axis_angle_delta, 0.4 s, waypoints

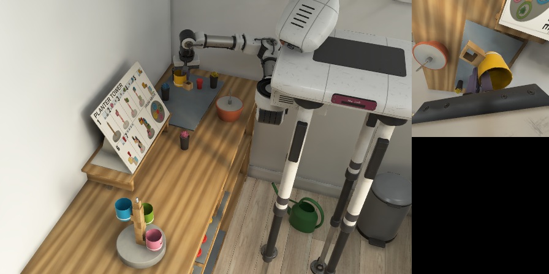R 670 -246 1033, 9 -16 -98, 89 46 1, 6. Base. Camera 129 1384 2164, 19 -73 -66, -96 -29 4

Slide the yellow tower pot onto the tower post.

position: -3.2 14.8 4.1; rotation: 0.01 0.02 1.00 26.2; gripper: 0.0
base: 0.0 0.0 0.0
